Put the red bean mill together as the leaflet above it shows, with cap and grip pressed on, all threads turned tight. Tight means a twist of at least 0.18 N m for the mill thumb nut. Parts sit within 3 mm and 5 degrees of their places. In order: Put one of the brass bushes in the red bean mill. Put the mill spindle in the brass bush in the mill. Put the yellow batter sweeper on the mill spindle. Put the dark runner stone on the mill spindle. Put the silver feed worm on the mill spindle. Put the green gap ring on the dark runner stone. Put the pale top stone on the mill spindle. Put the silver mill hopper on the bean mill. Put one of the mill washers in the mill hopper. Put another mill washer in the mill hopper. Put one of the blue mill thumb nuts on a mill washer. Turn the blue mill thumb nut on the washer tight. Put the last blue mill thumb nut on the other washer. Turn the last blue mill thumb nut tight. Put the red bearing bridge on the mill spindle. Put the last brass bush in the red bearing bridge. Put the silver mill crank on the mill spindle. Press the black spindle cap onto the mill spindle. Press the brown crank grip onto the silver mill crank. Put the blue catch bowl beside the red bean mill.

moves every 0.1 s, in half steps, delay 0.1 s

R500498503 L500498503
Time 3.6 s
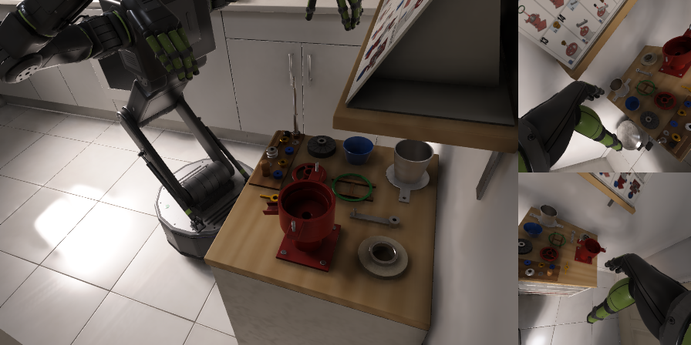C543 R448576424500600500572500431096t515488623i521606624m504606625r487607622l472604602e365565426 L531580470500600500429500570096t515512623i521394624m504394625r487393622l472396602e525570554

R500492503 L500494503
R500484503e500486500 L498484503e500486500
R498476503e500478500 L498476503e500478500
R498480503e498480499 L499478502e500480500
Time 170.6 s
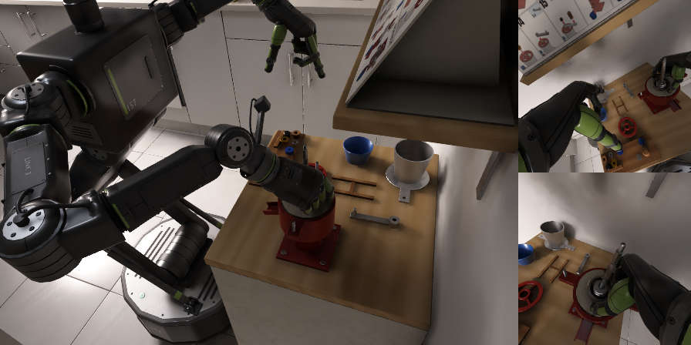C543 R510630377513592537593501464046t515505624i515589626m506544574r490540566l478539560e416591326 L508590431493598483407500537080t515512623i523392623m507443612r490460566l479461559e496562523

Lm499471505
Lm499485500
hold
R499492502 L504502501500498500500
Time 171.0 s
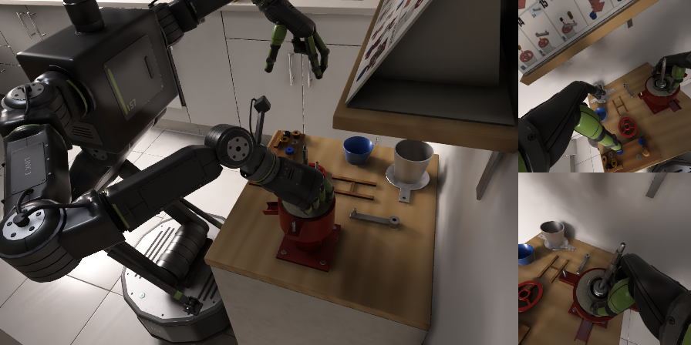C543 R510630377513592537593501464046t515505624i515589626m506544574r490540566l478539560e416591326 L508590431493598483407500537096t515512623i523397625m506397626r490460566l479461559e496562523

R497470500 L523516499
R492452497497500500500 L546532499500496500500
R482446484494500501500 L566546498498494499500
R467446471490500503500 L577554497498494499500
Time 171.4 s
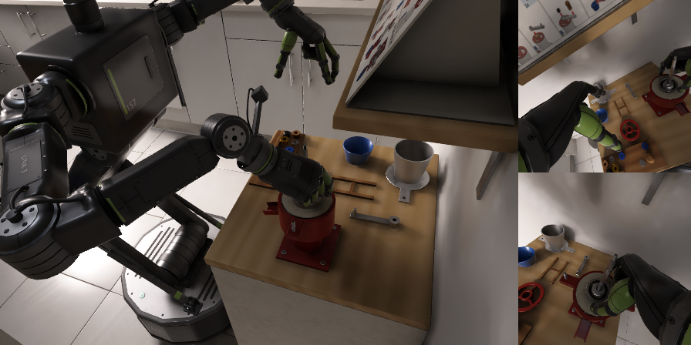C543 R509623376513592536593501464046t515505624i515589626m506544574r490540566l478539560e416589326 L515595430493598483406500534096t515512623i523397625m506394626r490460566l479461559e497564523

R449444455489500505500e454464481 L581558495497494500500e508530496
R437440447489500505500 L581558495497494500500e508528493
R434438444490498503500 L580556496498494499500
R435436443490498503500 L581556495498494499500
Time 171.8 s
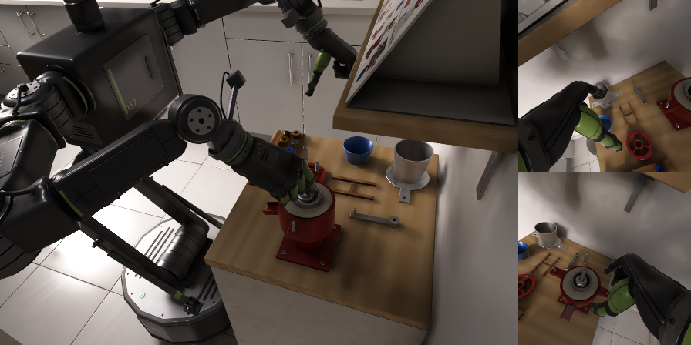C543 R498611366510595529593501464046t515505624i515589626m506544574r490540566l478539560e407582323 L533608429493598482405499530096t515512623i523397625m506394626r490460566l479461559e499571522

R437438444489500505500 L581556495497494498500
R437438444489500505500 L582558496497494498500
R437440447490500503500 L582556496498494499500
R441442449492500504500 L582556496497494500500
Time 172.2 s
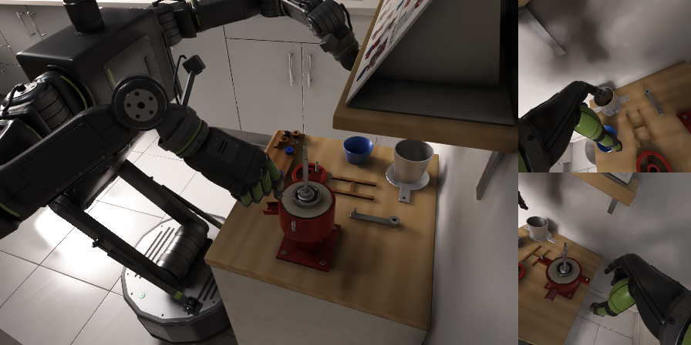C543 R484599353508597522593500464046t515505624i515589626m506544574r490540566l478539560e394578320 L551621427494598480404500526096t515512623i523397625m506394626r490460566l479461559e501579517

R454454461493500502500 L581556495496494499500
R469468475496500502500 L582556496497494498500e507528446
R484482488 L584556494498492499500e502526437
R495492496499500502500e500496500 L576550494498494499500e500528428
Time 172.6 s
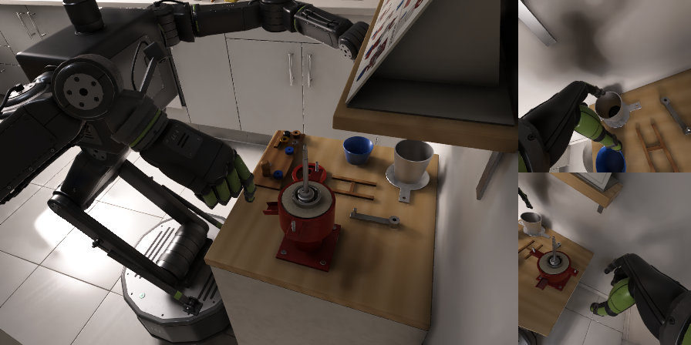C543 R476591345507598518593500464046t515505624i515589626m506544574r490540566l478539560e385576319 L569633426495597478403500522096t515512623i523397625m506394626r490460566l479461559e502585507

L558540495498496499500
L540522497497496498500
L519510501
L506500502
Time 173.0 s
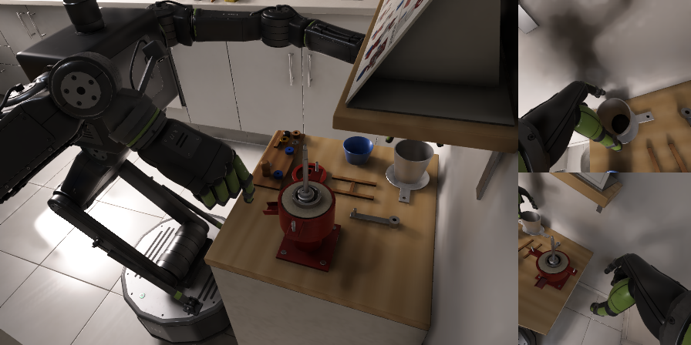C543 R476590345506598517593500464046t515505624i515589626m506544574r490540566l478539560e385576320 L580641425495597477402500519096t515512623i523397625m506394626r490460566l479461559e502590494

R498496503
hold
hold
hold
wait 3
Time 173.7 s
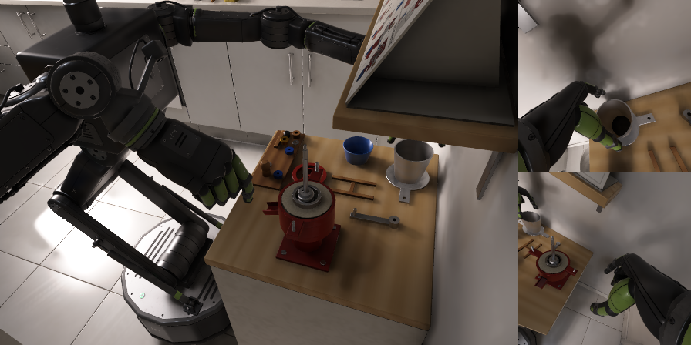C543 R476590345507598517593500464046t515505624i515589626m506544574r490540566l478539560e385576320 L581641425496597477402500519096t515512623i523397625m506394626r490460566l479461559e502591493

hold
R499498504
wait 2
L497516500
L495534496499500502500
L495540496
L500532500
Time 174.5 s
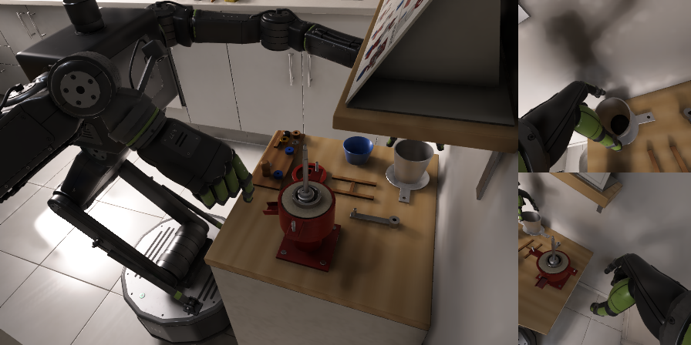C543 R476590345507598517593500464046t515505624i515589626m506544574r490540566l478539560e385576320 L580645424495597477402500519096t515512623i523397625m506394626r490460566l479461559e502593492

L500518503
R498496503
hold
Lt500495501i501503500m500505499
